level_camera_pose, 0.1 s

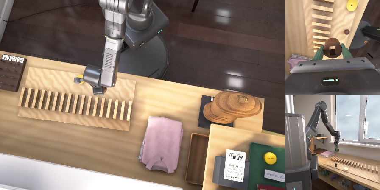R -203 1259 313, 0 100 0, -10 0 100, 55. Base. Camera 1478, 1 98 21, 100 -1 0
R449815328500600500490500600055 B500500500

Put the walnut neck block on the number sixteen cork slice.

R461809324500600500492500600045
